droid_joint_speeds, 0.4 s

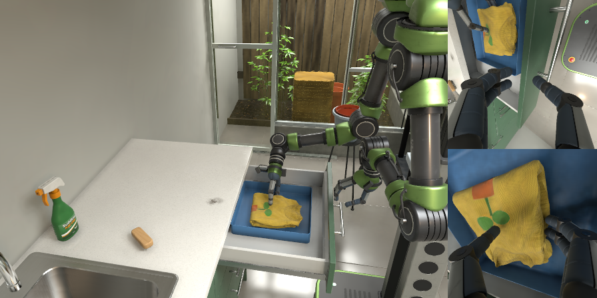R joints -3 1 77 62 -78 83, 459 -57 42, 2 35 -94, -6 -93 -35, 75, tips 0 -46 145, 12 45 146, -12 45 147. L joints -76 -35 132 4 -99 77, 193 64 166, 58 0 -81, -81 0 -58, 34, tips 0 26 146, 12 -25 147, -12 -25 147. Torso joints 735. Base. Camera 331 1169 994, 22 -84 -50, -97 -23 -5

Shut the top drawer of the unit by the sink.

[0.06, -0.05, 0.23, -0.03, -0.14, 0.14, 0.41, 0.000, 0.000, 0.000, 0.000, 0.000, 0.000, 0.000, 0.000, 0.000, 0.00, 0.00, 0.00, 0.00, 0.00, 0.00, 0.73, 0.000, 0.000, 0.000, 0.000, 0.000, 0.000, 0.000, 0.000, 0.000, 0.000, 0.000, 0.000, 0.000]
